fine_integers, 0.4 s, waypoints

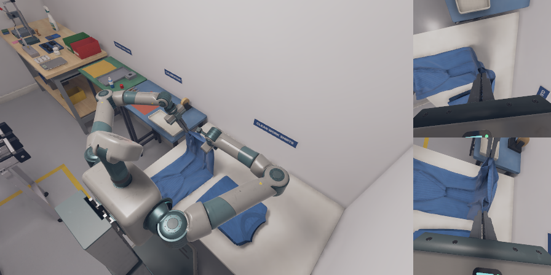R 577 21 266, 30 35 -89, 95 -7 30, 4. L 593 226 266, 25 -34 -91, 95 -7 29, 3. Base. Camera -68 -513 1276, 51 44 -74, 66 -76 0
57731,2055,26630,-21518,-21152,-7330,397,59268,22568,26604,20262,17907,-555,306,0,0,0

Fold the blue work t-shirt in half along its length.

57700,2100,26641,-21532,-21164,-7339,610,59301,22670,26627,20240,17911,-549,598,-10963,851,-2
